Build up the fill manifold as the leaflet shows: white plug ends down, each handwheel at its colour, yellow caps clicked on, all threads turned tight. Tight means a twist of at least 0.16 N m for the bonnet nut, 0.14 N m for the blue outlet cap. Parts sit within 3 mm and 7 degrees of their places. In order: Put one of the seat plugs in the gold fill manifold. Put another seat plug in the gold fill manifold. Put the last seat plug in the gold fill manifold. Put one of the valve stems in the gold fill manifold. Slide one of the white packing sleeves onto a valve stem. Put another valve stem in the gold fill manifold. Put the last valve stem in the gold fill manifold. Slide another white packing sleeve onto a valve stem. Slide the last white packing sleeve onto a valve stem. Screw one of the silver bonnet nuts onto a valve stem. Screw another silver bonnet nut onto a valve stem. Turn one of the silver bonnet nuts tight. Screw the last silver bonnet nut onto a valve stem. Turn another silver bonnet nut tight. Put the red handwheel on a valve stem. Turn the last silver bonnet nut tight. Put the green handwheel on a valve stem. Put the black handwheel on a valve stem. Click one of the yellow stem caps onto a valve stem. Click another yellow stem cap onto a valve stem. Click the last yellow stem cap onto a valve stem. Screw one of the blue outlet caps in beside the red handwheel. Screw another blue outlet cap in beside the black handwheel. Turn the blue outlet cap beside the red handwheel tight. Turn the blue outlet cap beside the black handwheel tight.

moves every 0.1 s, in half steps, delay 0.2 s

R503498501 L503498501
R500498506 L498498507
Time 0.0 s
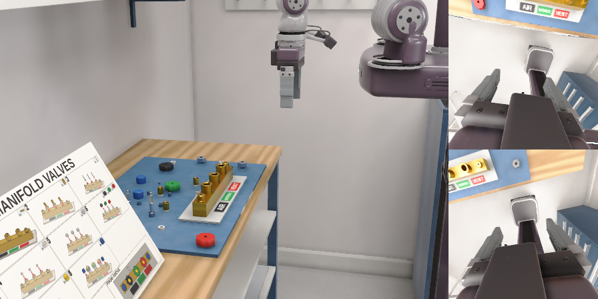C517 R546578653500600500529500596094e585464661 L536575573499600500529500596094e571456577

R499496515 L493496515
R496490536 L482492532
R488484555 L470490553
R483482576 L458488573
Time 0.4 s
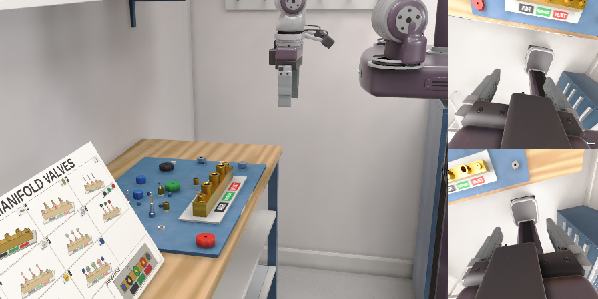C517 R546578655500600500529500596094e585464662 L535574575500600500529500596094e571457578

R482480590 L448484585
R478476597 L444482593
R475476596 L445484595
R480478590 L449486587
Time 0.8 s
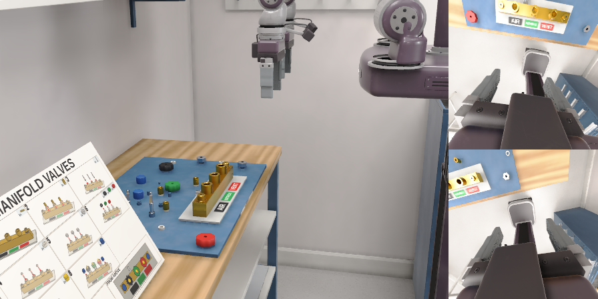C517 R541574671500600499529501596094e586462670 L525571591500600499529501596094e567458584

R484480578503498501500 L455488574
R490484559 L466488557
R492488537 L480492537
R496492518 L490494519
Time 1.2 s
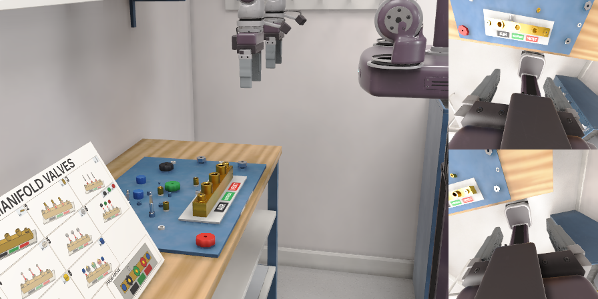C517 R536569690500600499528501596094e585463679 L514569608500600499529501596094e561461593

R500496506
hold
hold
hold
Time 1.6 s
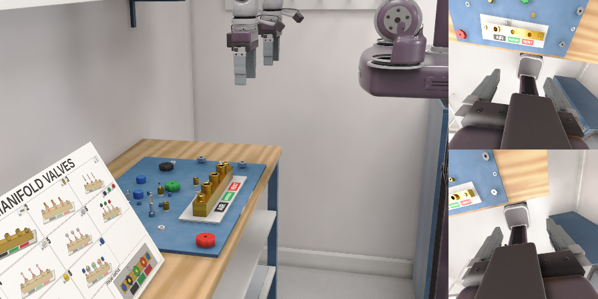C517 R536568694500600500528500596094e585463681 L511568612500600500529500596094e559462595

hold
hold
L504498499
R504498499
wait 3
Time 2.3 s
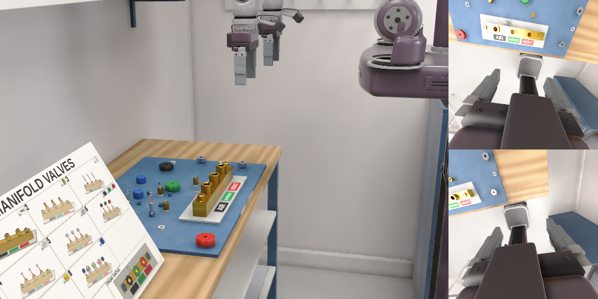C517 R536568694500600500528500596094e585463681 L512568612500600500529500596094e560462595

R502502499 L502502499
R502512499e498514501 L502512499e498514501
R502526499e498530501 L502526499e501530502
R502538499e498542501 L502538499e499540503
R502548499e494546502 L502548499e495544504
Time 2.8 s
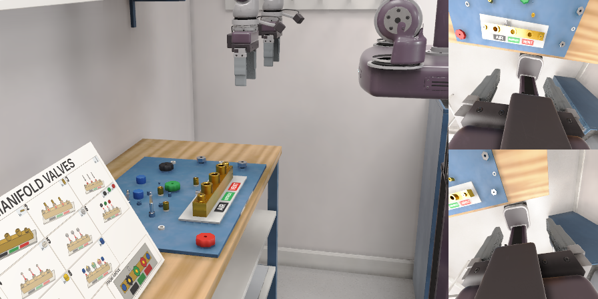C517 R536570693500600500528500596094e585464681 L512569612500600500529500596094e559463595

R502546499e494544502 L502546499e494544502
R502540499e496542501 L502540499e498542501
R504536499e498540501 L502536499e501540502
R504538499e498540501 L504538499e501540502
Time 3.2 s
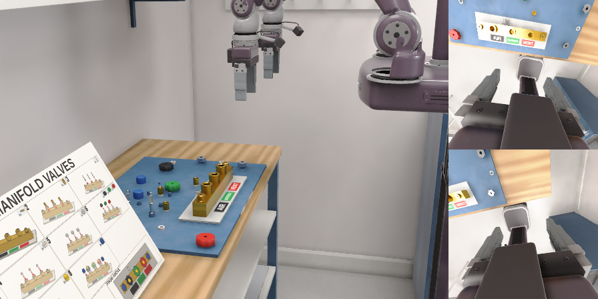C517 R536578693500600500528500596094e584473682 L512578612500600500529500596094e559472595

R502538499e498542501 L504538501e499540503
R502538499e498542501 L502538499e499540503
R502536499e500540500 L502536499e500540500
R502536499e498540501 L502536499e500540500
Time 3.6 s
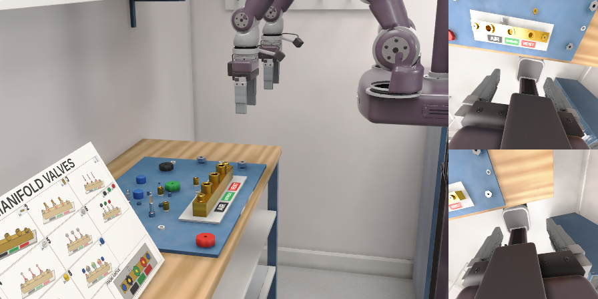C517 R536588693500600500528500596094e584482682 L512588612500600500529500596094e559481595

R502534499e500540500 L502536499e500540500
R502538499e498542501 L502538499e498540501
R502534499e500540500 L502534499e500538500
R502524499e504534501 L502522499e506534498
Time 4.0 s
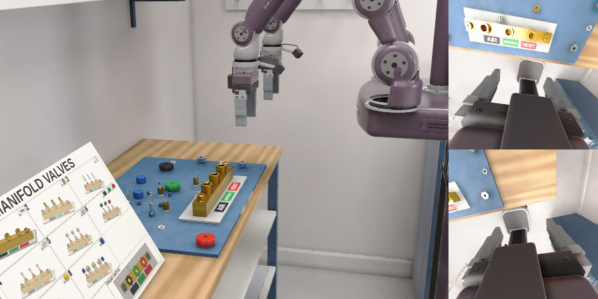C517 R536596693500600500528500596094e584490682 L512596612500600500529500596094e559490595

L502508499
hold
hold
hold
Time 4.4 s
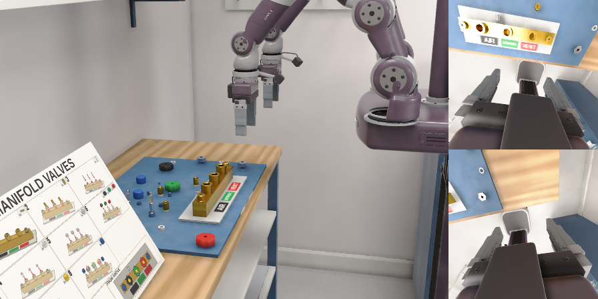C517 R536602693500600500528500596094e585496681 L512601612500600500529500596094e560496595

hold
L502500499
B504505501
B511514502
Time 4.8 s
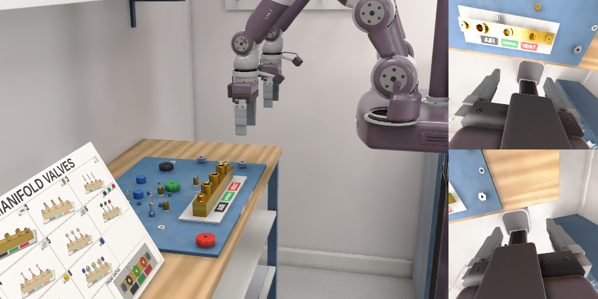C517 R536602693500600500528500596094e585496681 L512601612500600500529500596094e560496595

B518523502
L493504492 B525532503
B532540505
B536546505
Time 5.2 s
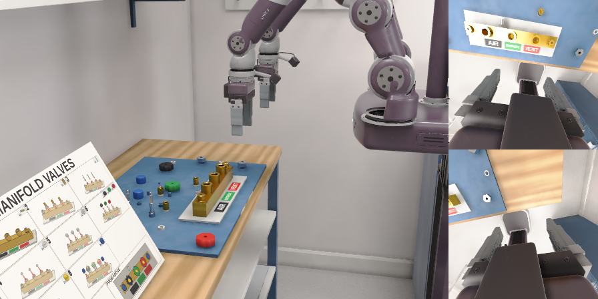C517 R531601690499600500528500596094e579496677 L507601608499600500528500596094e554496591

B539549505
B540551506
B539551506
B538549505
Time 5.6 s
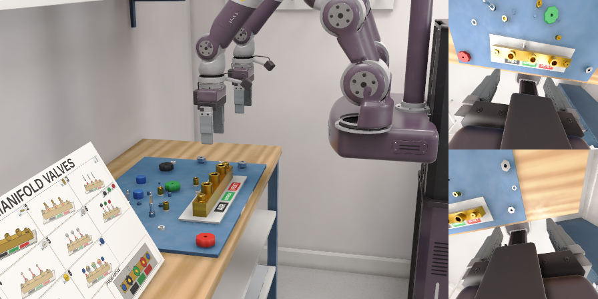C517 R509602674500600500526500596094e559496663 L487602592500600500527500596094e535496576

B535544505
B530538505
B524530504
B517522502
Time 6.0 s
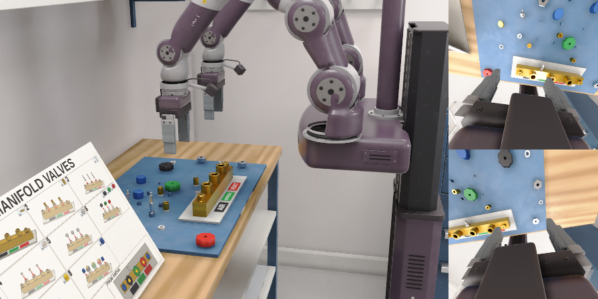C517 R487602656500600501525500597094e537496646 L466602574500600500525500597094e514496559

B509512501
R508498504
hold
hold
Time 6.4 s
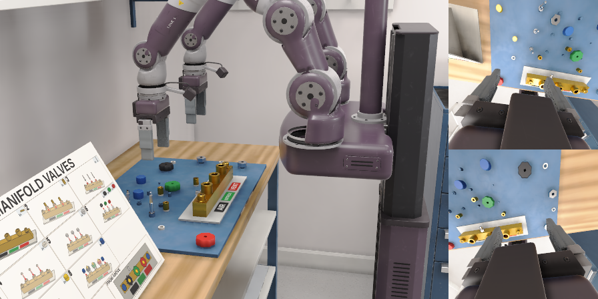C517 R476602648500600501524500597094e527496638 L456602566500600500525500597094e505496551

hold
hold
hold
hold
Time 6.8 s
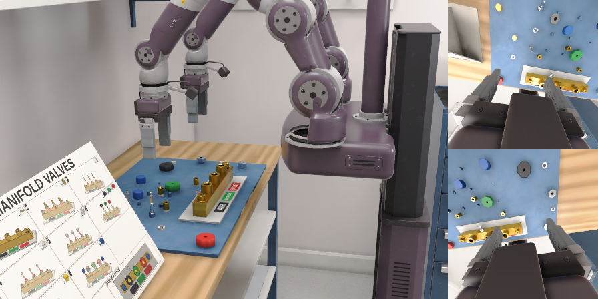C517 R477602648499600500524500597094e527496638 L457601566499600500525500597094e505496551

hold
hold
hold
R494506489500494500500
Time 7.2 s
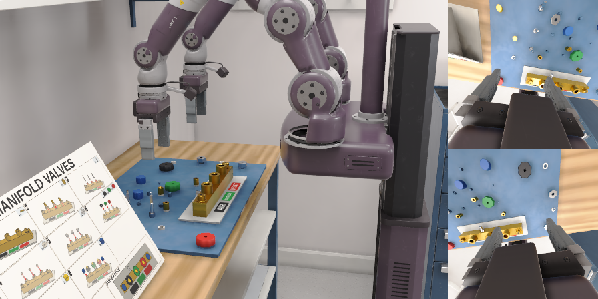C517 R477602648500600500524500597094e527496638 L456602566500600500525500597094e505496551

R487516479500486500460
R477532459500472500460
R464546440500458500460
R452566423500446500475
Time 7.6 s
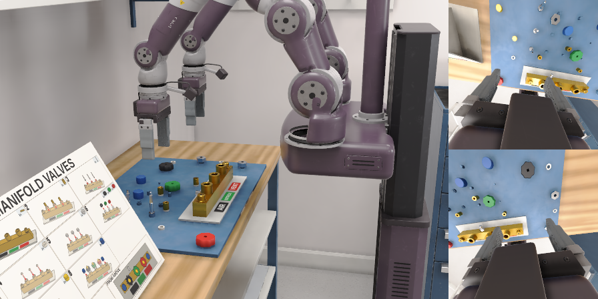C517 R475603646500600500519500598079e525497637 L456602566500600500525500597094e505496551

R443580413499440503500
R441586407499436503500
R444584409499436503500
R449574418499442503500
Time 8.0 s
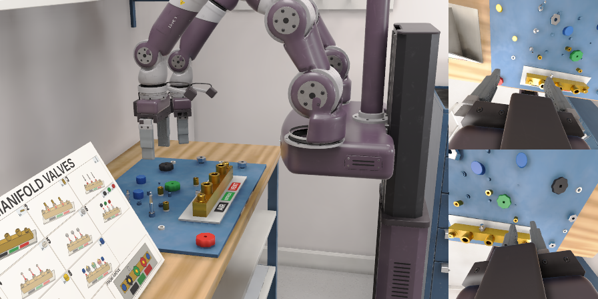C517 R467615633500600501488499599029e512508630 L456602566499600500525500597094e505496551

R457558432499452503500
R470538451499466503500
R482522470499478503500
R492508488
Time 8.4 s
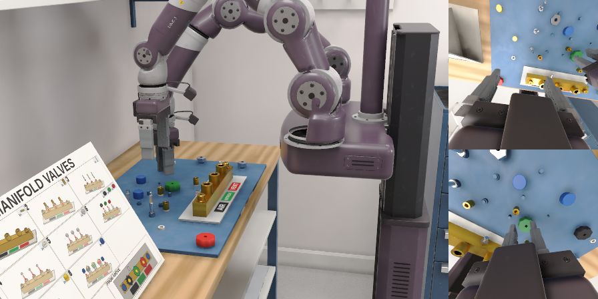C517 R454633613500600501444500583029e501525619 L456602566499600500525500597094e505496551

hold
R500498500
hold
hold
